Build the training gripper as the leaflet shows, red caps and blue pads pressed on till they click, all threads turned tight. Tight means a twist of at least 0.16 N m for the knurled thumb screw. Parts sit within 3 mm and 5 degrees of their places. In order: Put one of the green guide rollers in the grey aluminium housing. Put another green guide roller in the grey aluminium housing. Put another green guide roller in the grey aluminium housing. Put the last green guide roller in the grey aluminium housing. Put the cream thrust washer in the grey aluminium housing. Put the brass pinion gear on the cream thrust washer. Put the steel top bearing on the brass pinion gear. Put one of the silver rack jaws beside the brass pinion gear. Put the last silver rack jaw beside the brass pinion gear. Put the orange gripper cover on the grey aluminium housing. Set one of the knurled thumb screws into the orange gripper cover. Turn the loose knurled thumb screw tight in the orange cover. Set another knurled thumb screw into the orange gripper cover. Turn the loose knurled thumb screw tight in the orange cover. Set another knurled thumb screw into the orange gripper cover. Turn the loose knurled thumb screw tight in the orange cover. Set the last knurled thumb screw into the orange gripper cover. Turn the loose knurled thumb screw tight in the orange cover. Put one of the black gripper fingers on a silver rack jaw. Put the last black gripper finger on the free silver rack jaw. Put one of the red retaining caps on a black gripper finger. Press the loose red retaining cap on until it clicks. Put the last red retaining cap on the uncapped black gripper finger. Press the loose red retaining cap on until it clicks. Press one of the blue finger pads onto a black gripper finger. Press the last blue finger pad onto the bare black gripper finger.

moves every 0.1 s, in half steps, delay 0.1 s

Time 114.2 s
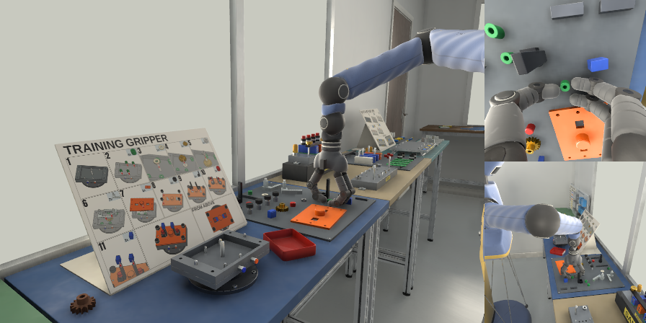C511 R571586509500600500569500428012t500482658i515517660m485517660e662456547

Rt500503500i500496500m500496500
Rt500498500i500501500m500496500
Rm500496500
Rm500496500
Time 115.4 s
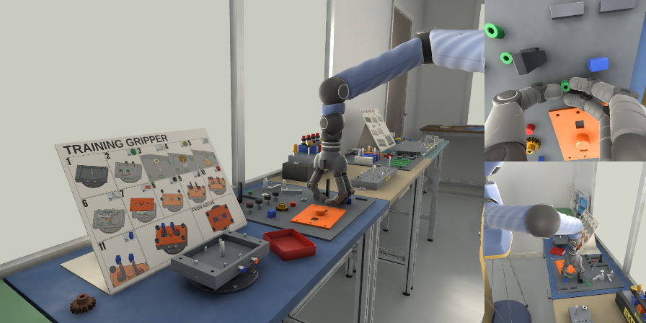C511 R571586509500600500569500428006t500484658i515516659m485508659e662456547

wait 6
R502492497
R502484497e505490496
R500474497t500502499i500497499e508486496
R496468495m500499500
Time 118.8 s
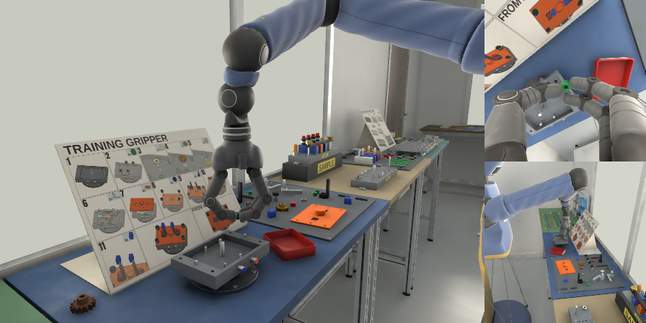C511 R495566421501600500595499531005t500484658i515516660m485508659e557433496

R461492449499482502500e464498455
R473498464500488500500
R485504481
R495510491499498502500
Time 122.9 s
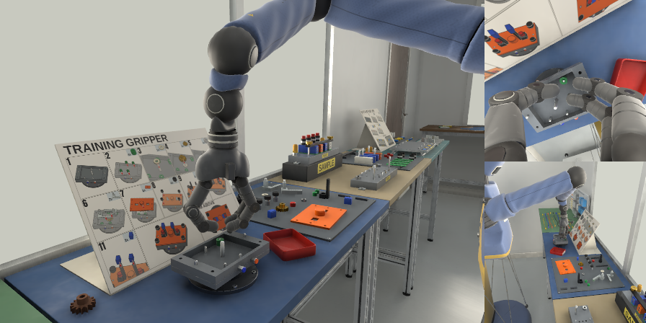C511 R491567417498600506592500539017t500479659i515521660m485516659e553432490

R546494571498514499500e557496564
R554494584498516499500e568498573
R555496586500516500500m500501500e572502573
R554496584500516500500e573502569
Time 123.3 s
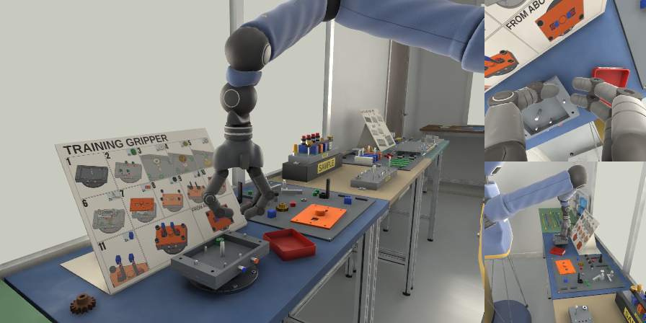C511 R501566433499600504596500529020t500478659i515520660m485520660e567430505

R555496586498516499500e577504564
R556494584500516497500
R556496584501516498500
R557496587500518500500
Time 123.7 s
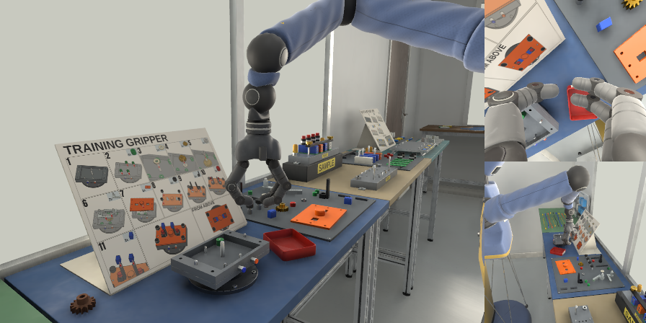C511 R513565452499600504599500517020t500478658i515520660m485520660e585431519

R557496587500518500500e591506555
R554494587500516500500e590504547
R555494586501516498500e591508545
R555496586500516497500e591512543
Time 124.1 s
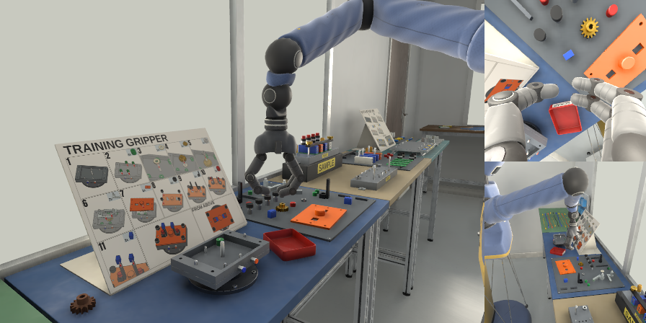C511 R525565471499600503600501504020t500478658i515520660m485520660e606432530

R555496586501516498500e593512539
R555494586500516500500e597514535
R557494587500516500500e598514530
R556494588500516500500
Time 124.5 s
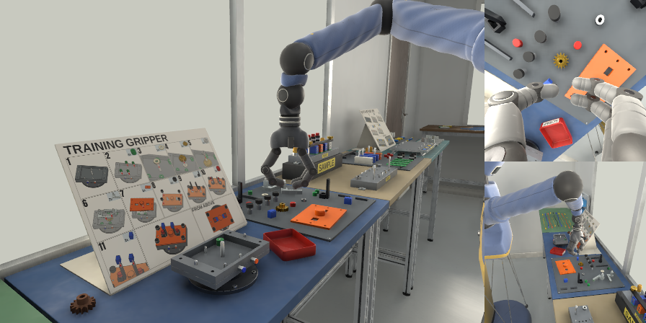C511 R538564491500600502600500492020t500478658i515520660m485520660e627434538

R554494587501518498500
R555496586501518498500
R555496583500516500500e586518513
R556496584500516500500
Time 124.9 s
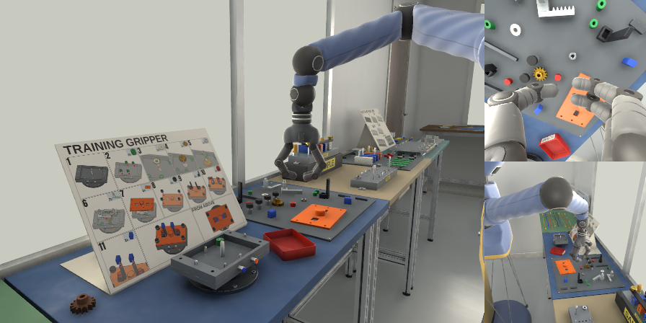C511 R550564510500600501598500479020t500478658i515520660m485520660e648439542

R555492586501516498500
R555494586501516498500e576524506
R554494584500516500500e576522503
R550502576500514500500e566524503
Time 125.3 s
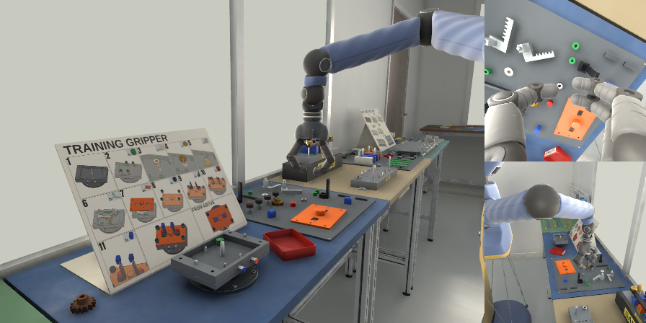C511 R562563529500600500595500468020t500478658i515520660m485520660e666443543

R539512558503512500500e543524503
R525526540503508500500e522524504
R514542521501504498500
R505550509
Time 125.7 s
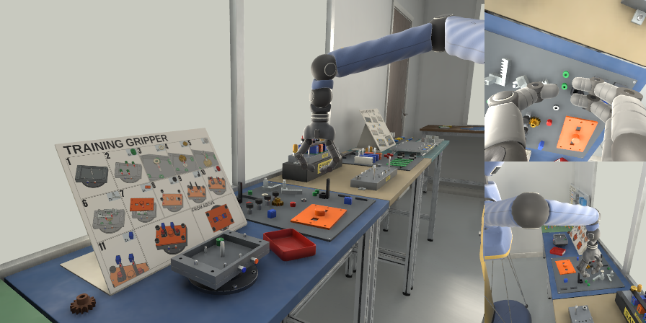C511 R569568541500600500592500461020t500478658i515520660m485520660e672448544

R502552501
R501544498e500540510
R501528498502502501500e505542509
R502514497
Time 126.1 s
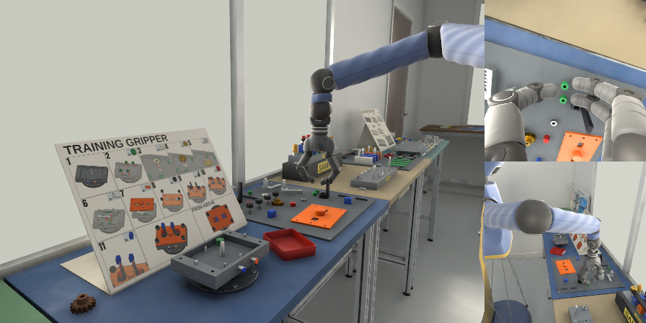C511 R570579542501600500592500460020t500478658i515520660m485520660e671455546

R501504496502500501500
hold
R500498497
R500498497
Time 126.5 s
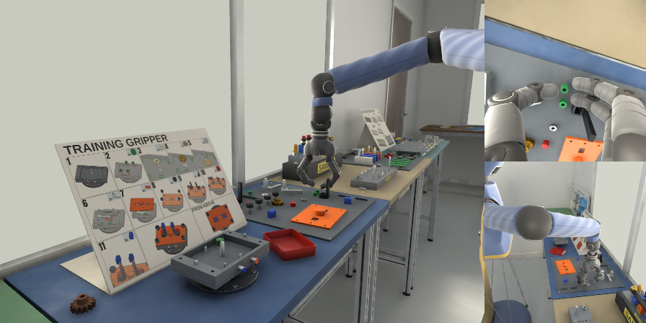C511 R570580542500600501592500460020t500478658i515520660m485520660e671456546

hold
hold
hold
R501504496
R501512496
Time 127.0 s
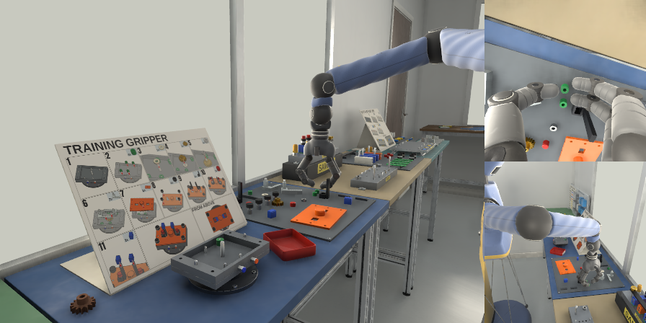C511 R570581542500600501592500460020t500478658i515520660m485520660e671456546

R500518497
R500518497
R500514497500500500500
R501508498
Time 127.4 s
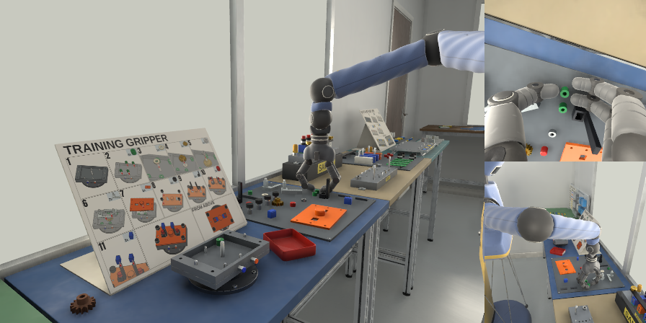C511 R570585542500600500592500460020t500478658i515520660m485520660e669458547

hold
hold
Rt500505500i500495500m500495500
hold
R500500497t500505500
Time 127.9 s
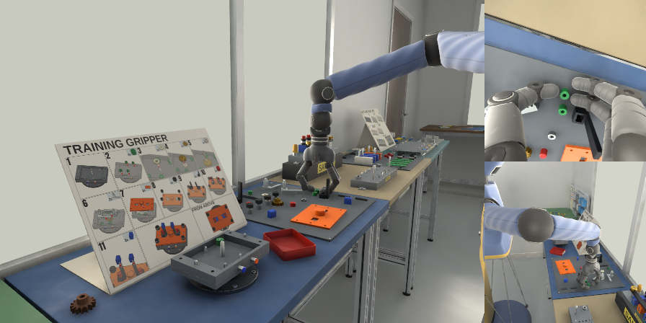C511 R570586542500600500592500460016t500480658i515518660m485519660e669458547

Rt500503500i500495500m500495500
Rt500503500i500496500
Rt500498500i500496500m500501500
Ri500495500
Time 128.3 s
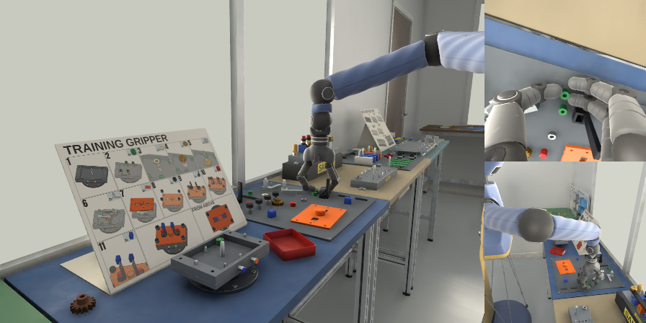C511 R570586542500600500592500460008t500483659i515513660m485515660e669458547

hold
Ri500496501
Rt500502500i500501500m500499500
Rt500503499i500501500m500498500
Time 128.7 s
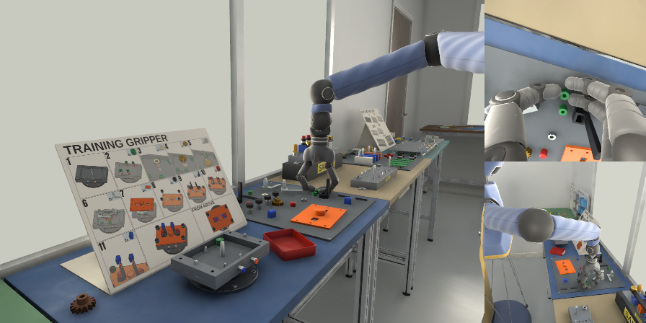C511 R570586542500600500592500460008t500482658i515508660m485516659e669458547

hold
hold
Rt500502500i500499500
hold
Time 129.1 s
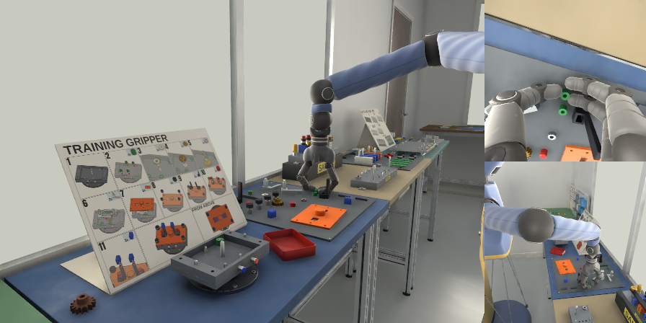C511 R570586542500600500592500460006t500484658i515509659m485515659e669458547

Rm500498500
hold
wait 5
R502490497
R502482497
